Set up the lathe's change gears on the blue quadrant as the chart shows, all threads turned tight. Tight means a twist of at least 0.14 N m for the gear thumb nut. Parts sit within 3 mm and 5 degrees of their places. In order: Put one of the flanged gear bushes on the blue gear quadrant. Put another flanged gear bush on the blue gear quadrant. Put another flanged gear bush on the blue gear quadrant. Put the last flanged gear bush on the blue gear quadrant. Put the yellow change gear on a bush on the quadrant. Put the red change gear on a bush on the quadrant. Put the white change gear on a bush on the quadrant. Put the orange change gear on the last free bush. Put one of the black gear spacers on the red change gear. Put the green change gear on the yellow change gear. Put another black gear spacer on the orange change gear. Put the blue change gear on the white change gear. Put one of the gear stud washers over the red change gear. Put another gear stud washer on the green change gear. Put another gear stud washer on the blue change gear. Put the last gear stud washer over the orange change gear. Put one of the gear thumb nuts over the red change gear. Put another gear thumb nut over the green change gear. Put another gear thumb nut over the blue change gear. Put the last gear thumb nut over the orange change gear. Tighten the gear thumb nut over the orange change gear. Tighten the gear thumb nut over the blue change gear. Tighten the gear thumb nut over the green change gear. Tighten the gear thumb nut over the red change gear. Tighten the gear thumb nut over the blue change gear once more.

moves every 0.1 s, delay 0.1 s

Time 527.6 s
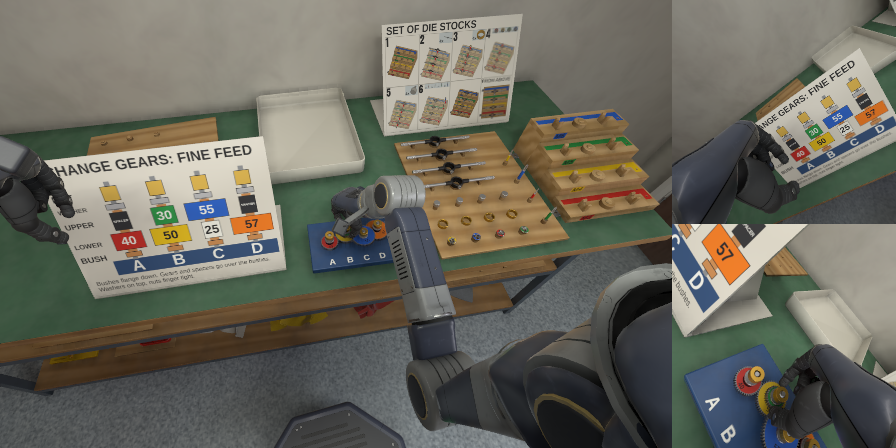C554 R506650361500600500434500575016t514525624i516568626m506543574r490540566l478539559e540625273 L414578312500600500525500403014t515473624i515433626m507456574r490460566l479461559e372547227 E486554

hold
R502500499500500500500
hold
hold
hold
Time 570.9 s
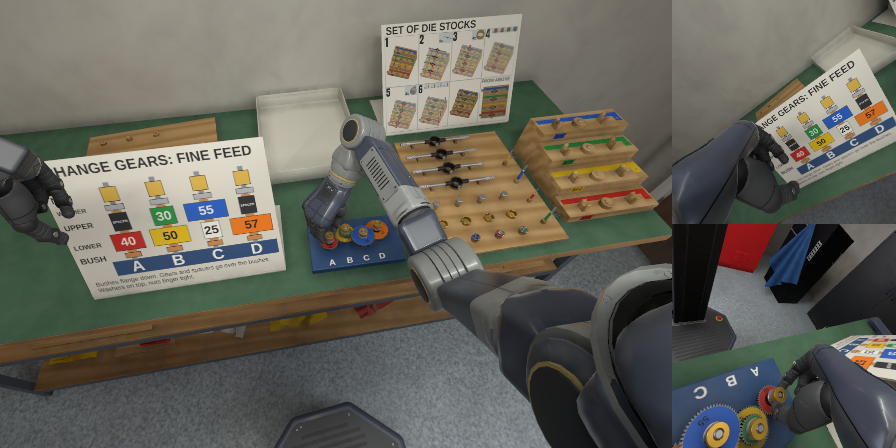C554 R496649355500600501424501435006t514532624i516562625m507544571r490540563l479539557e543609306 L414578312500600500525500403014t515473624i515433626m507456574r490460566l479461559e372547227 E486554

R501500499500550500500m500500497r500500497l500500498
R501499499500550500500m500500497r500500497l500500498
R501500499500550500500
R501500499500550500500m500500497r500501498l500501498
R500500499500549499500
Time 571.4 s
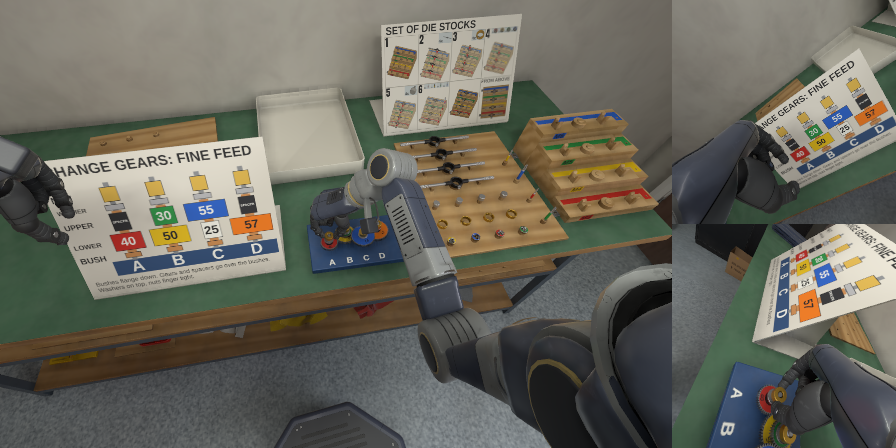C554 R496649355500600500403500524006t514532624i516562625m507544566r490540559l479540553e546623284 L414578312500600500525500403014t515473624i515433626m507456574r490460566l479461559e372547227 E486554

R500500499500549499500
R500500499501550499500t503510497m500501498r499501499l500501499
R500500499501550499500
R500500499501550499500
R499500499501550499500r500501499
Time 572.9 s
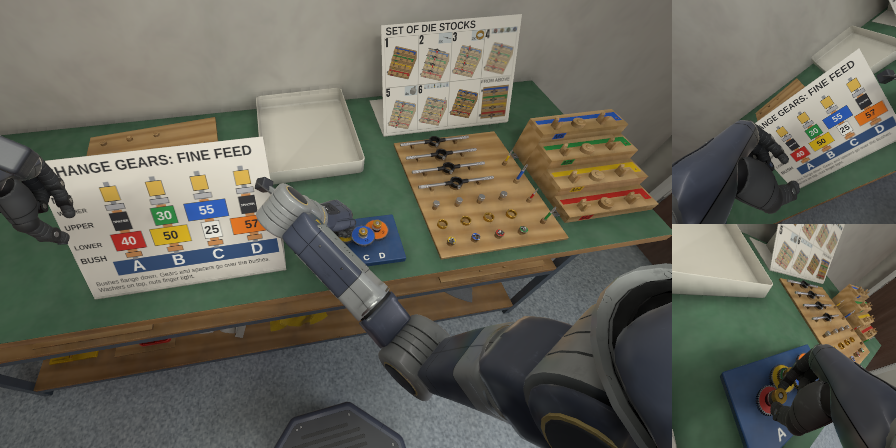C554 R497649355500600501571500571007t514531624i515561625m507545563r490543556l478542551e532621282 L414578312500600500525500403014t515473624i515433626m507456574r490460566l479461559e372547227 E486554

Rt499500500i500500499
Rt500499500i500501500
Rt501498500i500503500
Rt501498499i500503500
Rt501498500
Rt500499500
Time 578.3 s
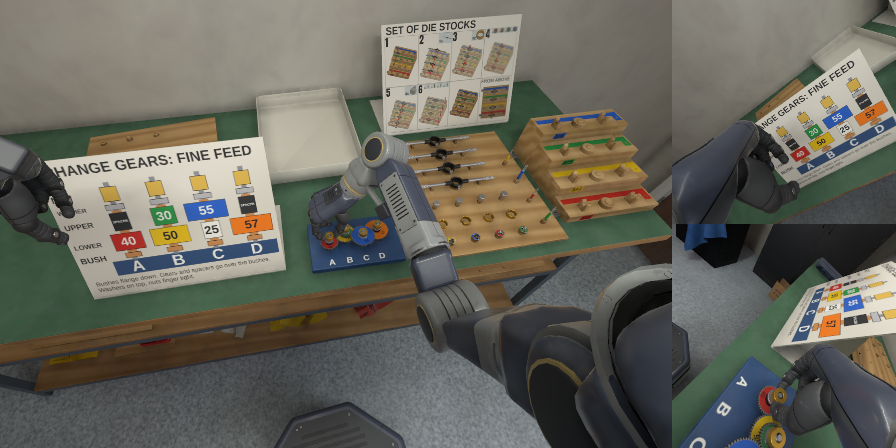C554 R496649355500600500401500486006t515531624i516561625m507544565r490541557l478541552e546618293 L414578312500600500525500403014t515473624i515433626m507456574r490460566l479461559e372547227 E486554

R501500499500549499500
R501501499500549500500m500500499r500502499
R501501499501550500500
R501500499500550500500
R501501499500550500500
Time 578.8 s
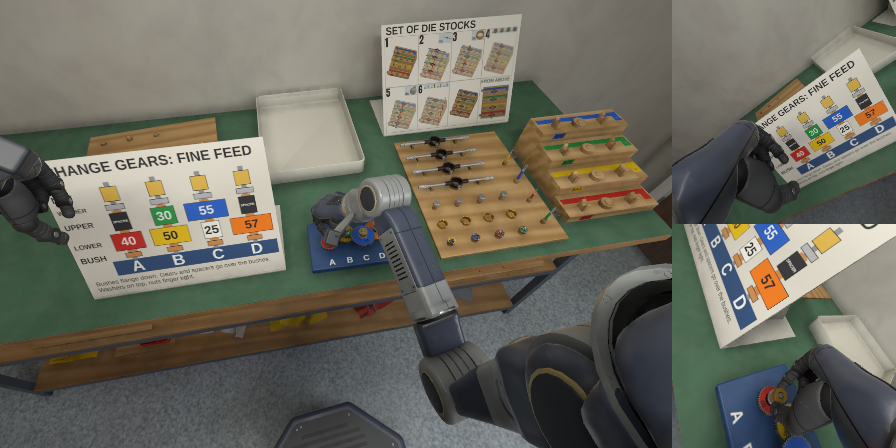C554 R496649355500600500431500572007t515531624i516561625m507545563r490543556l478541551e546626273 L414578312500600500525500403014t515473624i515433626m507456574r490460566l479461559e372547227 E486554

R501501499500550499500
R500500499500550499500
R500501499500550499500
R501501499500550499500
R501500499500547499500t504510498
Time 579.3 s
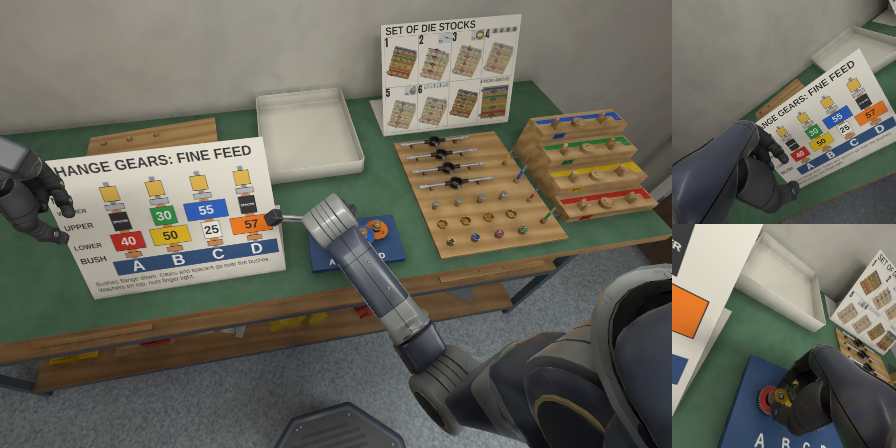C554 R496649355500600500517500599007t514531624i516560625m507545562r490543556l478541551e541625273 L414578312500600500525500403014t515473624i515433626m507456574r490460566l479461559e372547227 E486554

R500500499500540499500
R500500499499528499500t504511497i501490497
R500500499499513500500
hold
hold
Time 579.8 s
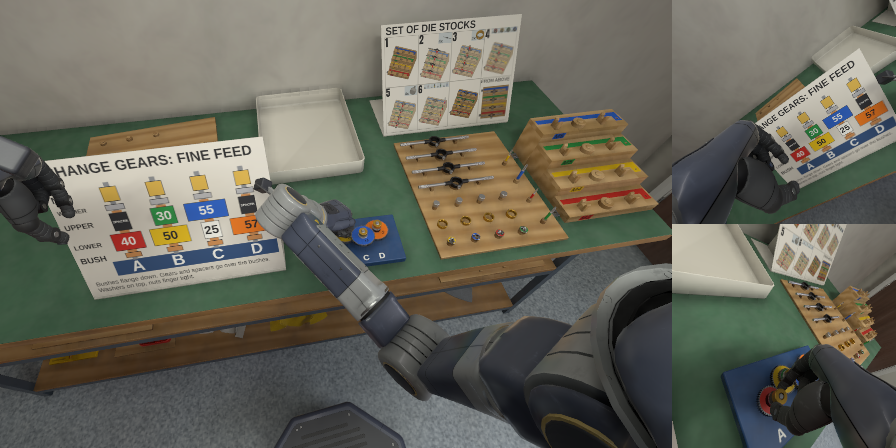C554 R497649355500600501570499571007t515531624i516560625m507545562r490543556l478541551e531621282 L414578312500600500525500403014t515473624i515433626m507456574r490460566l479461559e372547227 E486554

Rt503508498i501492498
Rt500503499i500497499
Rt500499500i500501500
Rt500498500i500502500
Rt500497500i500503500
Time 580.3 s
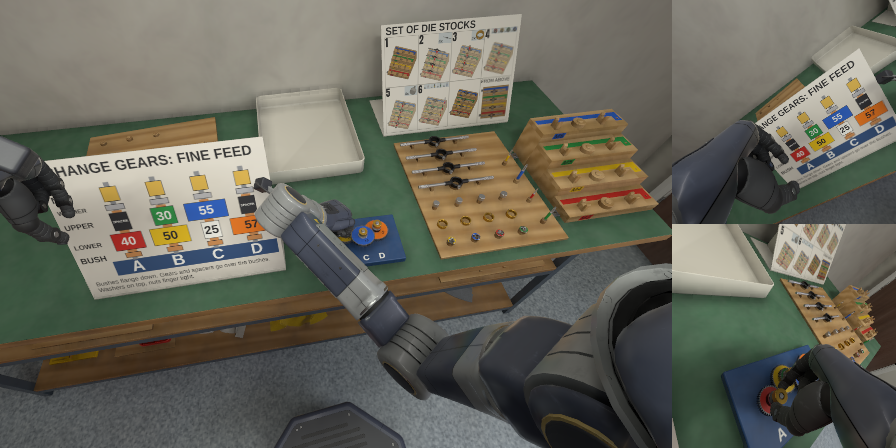C554 R496649355500600500570500571008t514530624i515562626m507545562r490543556l478541551e531621282 L414578312500600500525500403014t515473624i515433626m507456574r490460566l479461559e372547227 E486554

Rt500496500i500503500
Rt500498500i500503500m500500501
Rm500500502r500499502l501498503
R502499499500498500500i500502500m500498507r500498506l500498505
R502500499500486500500m500498508r500498504
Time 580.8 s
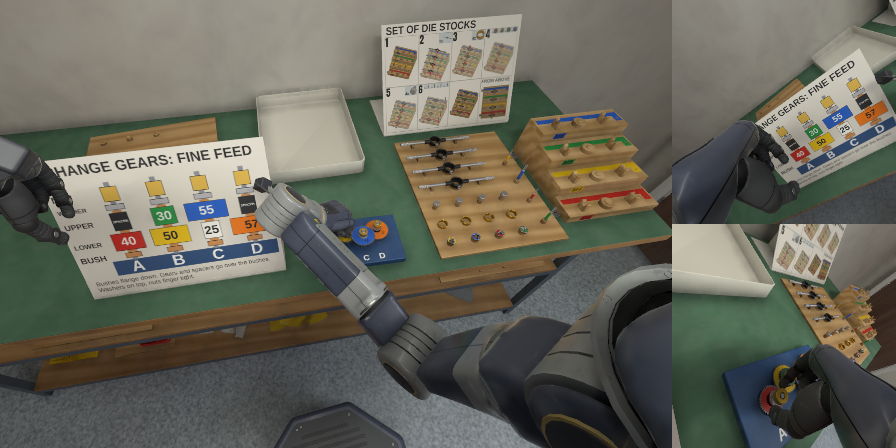C554 R496649355500600500570500571014t514526624i515566626m507545563r490543556l478541552e531621282 L414578312500600500525500403014t515473624i515433626m507456574r490460566l479461559e372547227 E486554

R501500500500473500500m500500507r500499506l500500502
R501500500500462500500m499501504r500499505l501500502
R501499499500454501500m499500502
R501499499500450501500m500500502r500500502
R501499499500450501500l500500502
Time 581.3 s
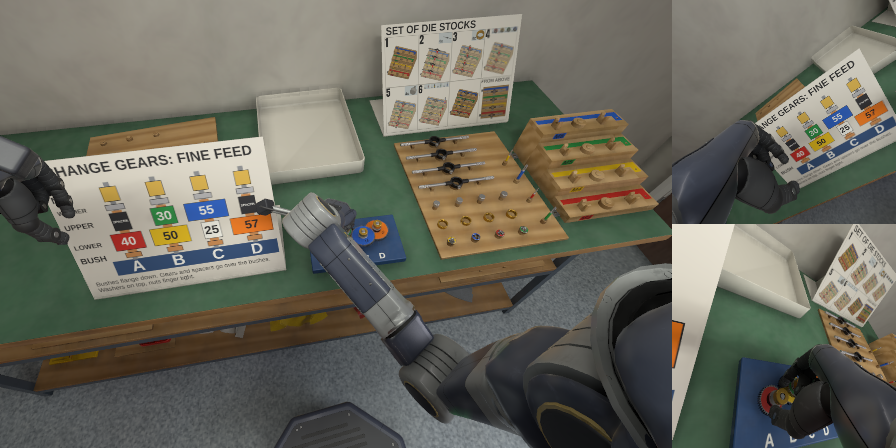C554 R496650355501600499523501597014t514527624i516568626m506543573r490540565l479539557e541625274 L414578312500600500525500403014t515473624i515433626m507456574r490460566l479461559e372547227 E486554

R501500499500450501500
R501500500500450501500l500500502
R501499500500450501500
R501499500500450501500
R501499500500449501500
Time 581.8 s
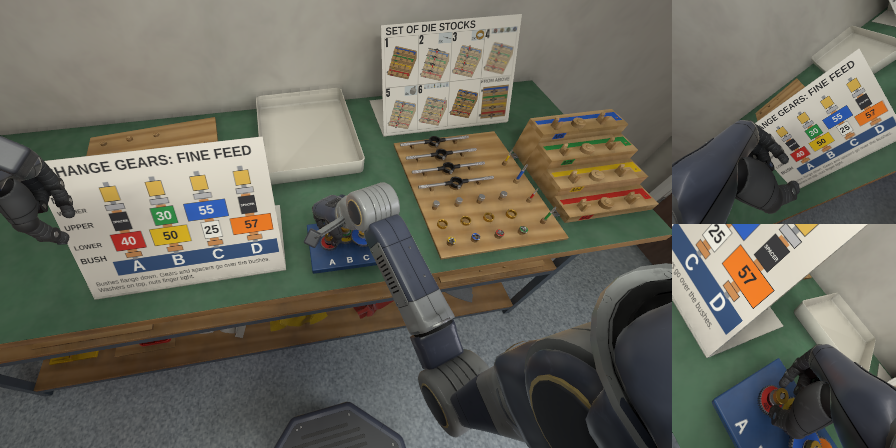C554 R496650355501600500434501576014t514527624i516568626m507543574r490540566l478539560e546626272 L414578312500600500525500403014t515473624i515433626m507456574r490460566l479461559e372547227 E486554

R501499500499449501500
R501499499499450501500
R501498499499450501500
R501498499499450501500
R501499499499450501500
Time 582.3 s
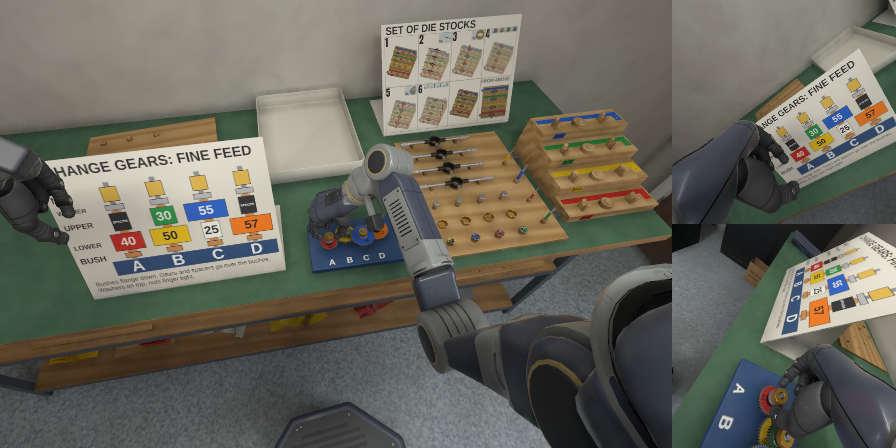C554 R496650355501600500400501491014t514527624i516568626m507543574r490540566l478539560e545619292 L414578312500600500525500403014t515473624i515433626m507456574r490460566l479461559e372547227 E486554

R501499498500450500500
R501499499500450500500
R501499499499450501500
R501498499499451501500
R501498499500457500500
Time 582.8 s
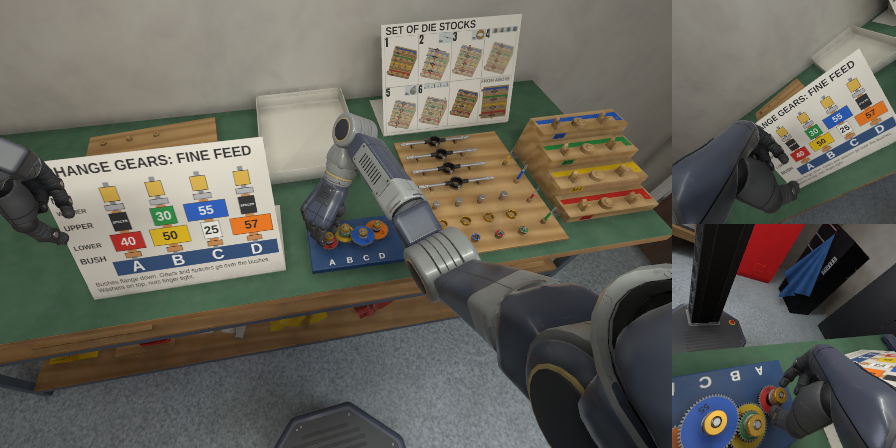C554 R496650354500600500449500414014t514527624i516568626m507543574r490540566l478539560e540603313 L414578312500600500525500403014t515473624i515433626m507456574r490460566l479461559e372547227 E486554

R501499499501466500500
R502499499500481500500
R502499499500494500500
hold
hold
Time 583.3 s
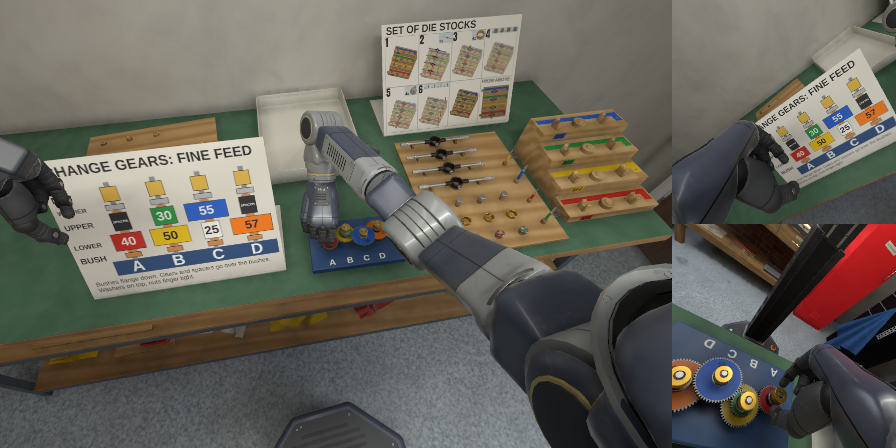C554 R496649355501600500498500400014t514527624i516568626m507543574r490540566l478539560e533593319 L414578312500600500525500403014t515473624i515433626m507456574r490460566l479461559e373547227 E486554

Rt501503501i500495500
Ri500494500
Rt501504500i500494499
Rt500505500i500495500
Rt500505500i500498500
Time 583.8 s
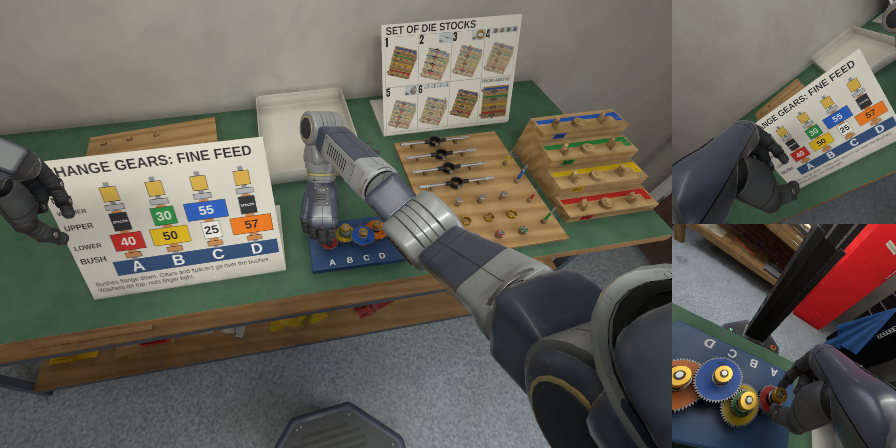C554 R496649355501600500497500400009t515530625i516563626m507543574r490540566l478539560e533593318 L414578312500600500525500403014t515473624i515433626m507456574r490460566l479461559e372547227 E486554

Rt500501499i500497499
R501500499t501505498i501492497m500500499r500500499l501500499
Rt501509497i502488496m500500497r500500497l501500497
R501499499500502500500t501511497i502487496
R501499499500513500500i502488496m500500497r500500497l501500497
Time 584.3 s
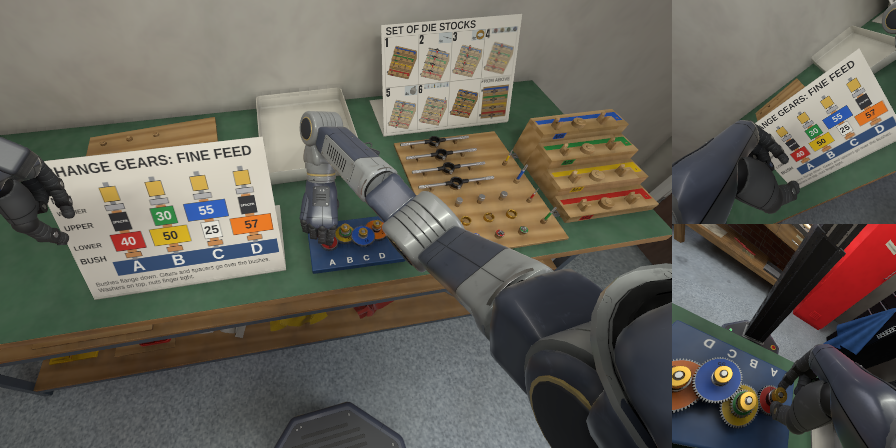C554 R496650355501600500497500400006t515531624i516562625m507544572r490540564l479539558e533593319 L414578312500600500525500403014t515473624i515433626m507456574r490460566l479461559e372547227 E486554

R501500499500527500500m500500497r500500497
R501500499501539500500m500500497l500500498
R502500499501547500500t502507498i501493498m500500497r500500497l500500498
R502499499500550501500t502506498i501494498m500500497l500500498
R501500499500550500500t502505499i500495499m500500497r500501498l500501498
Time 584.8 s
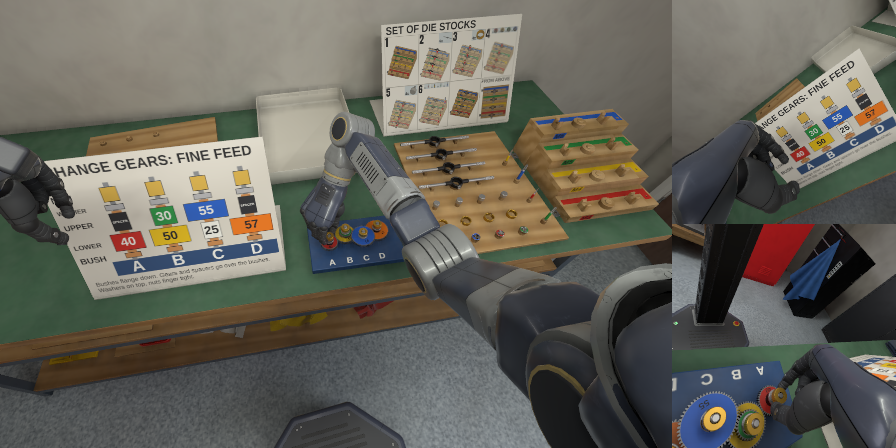C554 R496650354501600500437501422007t514531624i516561625m507544567r490540560l479539554e540604312 L414578312500600500525500403014t515473624i515433626m507456574r490460566l479461559e372547227 E486554

R501500499500550500500t502507498i500494498
R501500499500550500500t503508498i501493498m500501498l500501499
R501500499500550500500t502510498i501492498r499501499l500501499
R501500499500549500500t502510497i501490497m500501498r499501498
R501500499500549500500t503511497i502489497l500501499
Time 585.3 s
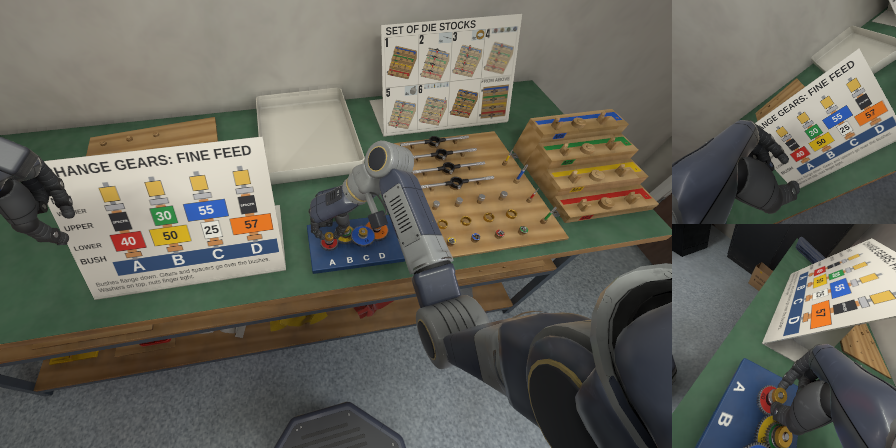C554 R496650355500600500400500505007t514531624i515562625m507545564r490542558l478541552e546620290 L414578312500600500525500403014t515473624i515433626m507456574r490460566l479461559e372547227 E486554

R501500499500550499500r500501499
R500500498501550499500r500501499
R500501498501549499500
R500501498500549499500
R500501498500550499500
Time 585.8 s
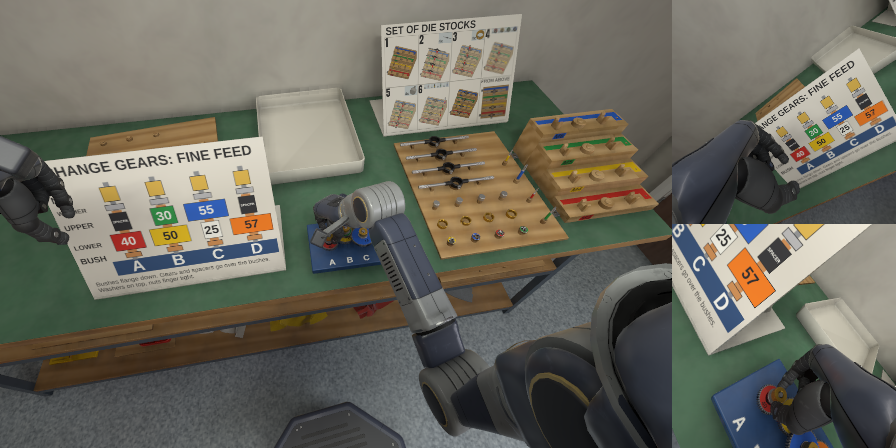C554 R497650355500600500445500584007t515532624i516562626m507545563r490543556l478542551e546626271 L414578312500600500525500403014t515473624i515433626m507456574r490460566l479461559e372547227 E486554

R499501499500550499500
R499500499500550499500
R499500499500550499500
R499500499500549498500
R499500499500543498500
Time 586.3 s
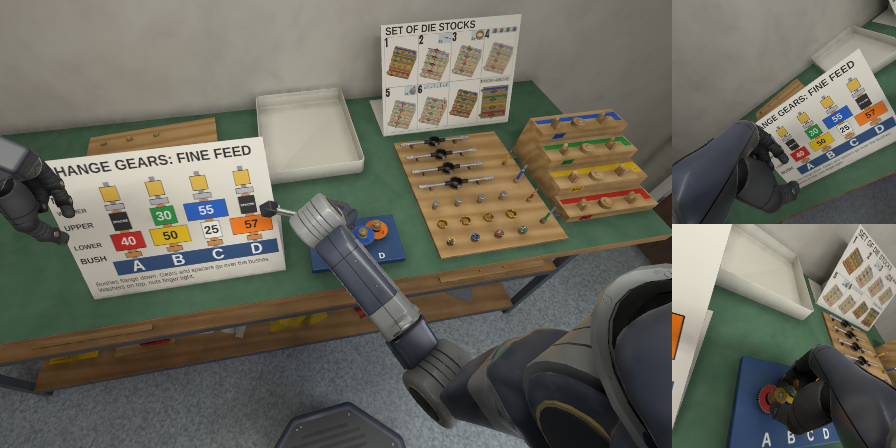C554 R497650355499600500536501593007t515531624i516561626m507545563r490543556l478542551e540625274 L414578312500600500525500403014t515473624i515433626m507456574r490460566l479461559e372547227 E486554

R499500499500534499500
R500500499500519499500
R500500500
R500500500499501499500
hold
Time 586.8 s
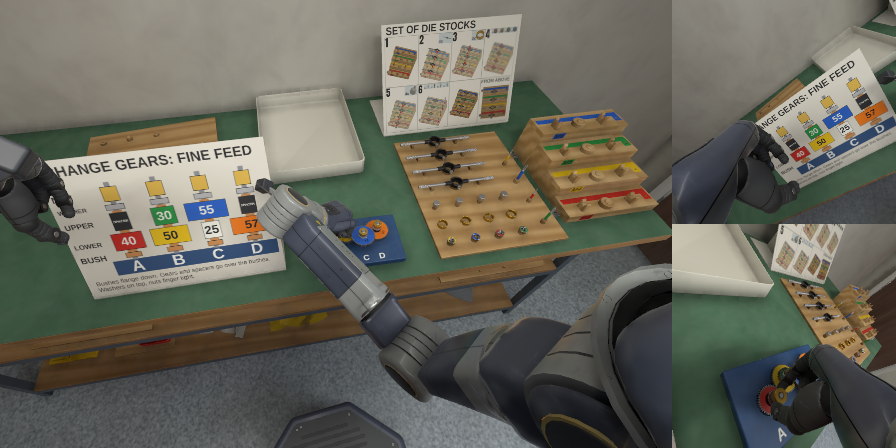C554 R497650355500600501570500571007t514531624i516561625m507545563r490543556l478542551e532621282 L414578312500600500525500403014t515473624i515433626m507456574r490460566l479461559e372547227 E486554

Rt503509498i500492498
Rt501503499i500497499
Rt500499500i500501500
R500500499t500498500i500502500
Rt500497500i500503500
Rt500497500i500504500
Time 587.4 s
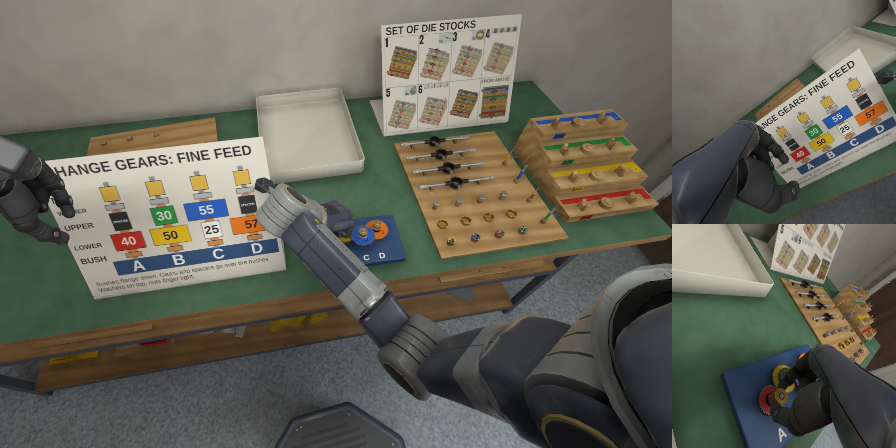C554 R497650355500600500570500571010t514529624i516562626m507545563r490543556l478542551e531621282 L414578312500600500525500403014t515473624i515433626m507456574r490460566l479461559e372547227 E486554

Rm500500501r500500501
Rt501500500i500503500m500499505r500498504l500500503
R501499499500498500500t501500500m500498507r500499503l501498505
R501499499500486500500i499501500m499499507r500497504l500499503
R501500500500472500500m499500505r500499505l501498504
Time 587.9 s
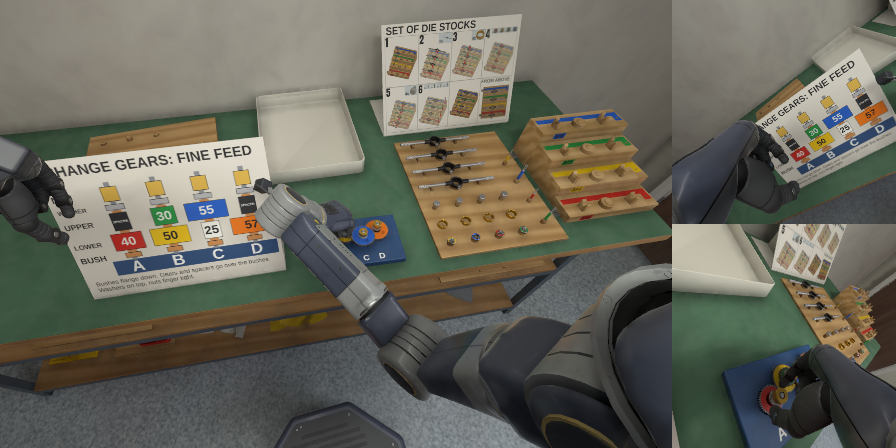C554 R496650355501600500570500572014t514527624i516567626m507544568r490541559l478541554e531621282 L414578312500600500525500403014t515473624i515433626m507456574r490460566l479461559e372547227 E486554

R501500500500461501500m500500503l501499504
R501500499500454501500m500500502r500501503l501499503
R501499499500451501500m500500502r500500502l500500502
R501499499500450501500
R501499500500450501500r500500501
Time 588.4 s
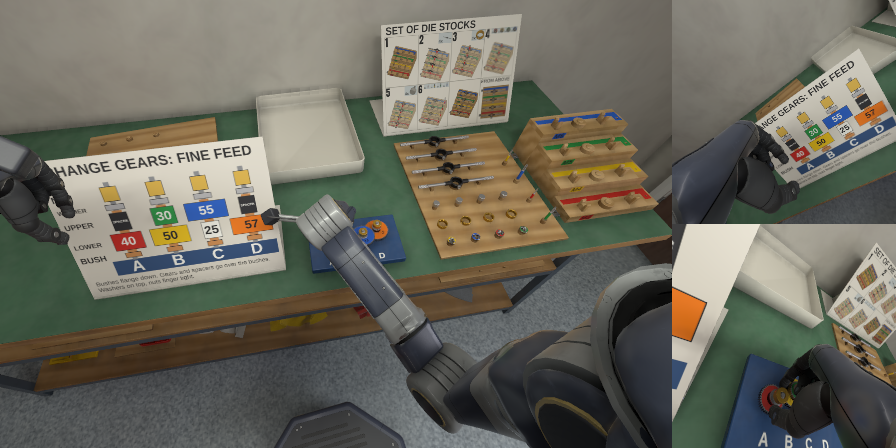C554 R496650355501600499504501600014t514526624i515568626m506543573r490540565l479539559e543626272 L414578312500600500525500403014t515473624i515433626m507456574r490460566l479461559e372547227 E486554

R501500500500450501500
R501499500500450501500
R501499500500450501500
R501499499500450501500
R501499499500449501500e504489539
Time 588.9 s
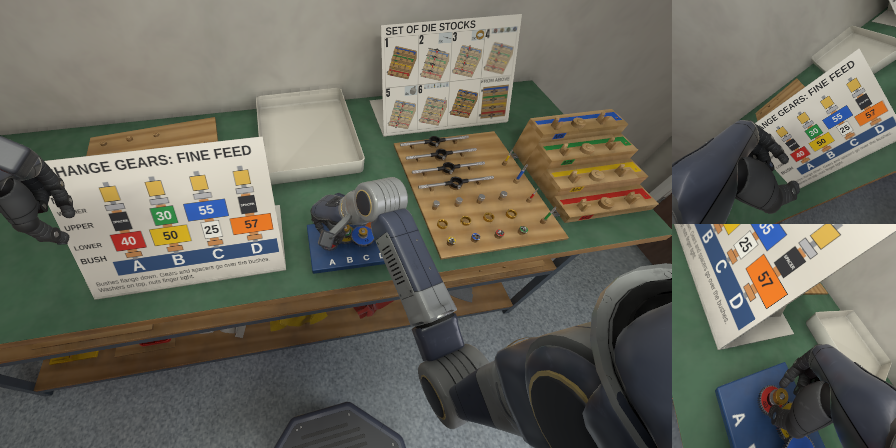C554 R496650355501600500421501562014t514526624i515568626m506543574r490540566l478539560e546625275 L414578312500600500525500403014t515473624i515433626m507456574r490460566l479461559e372547227 E486554

R501499499499449501500
R502499500499450501500
R501499499499450501500
R501499499499450500500
R501498499500450500500
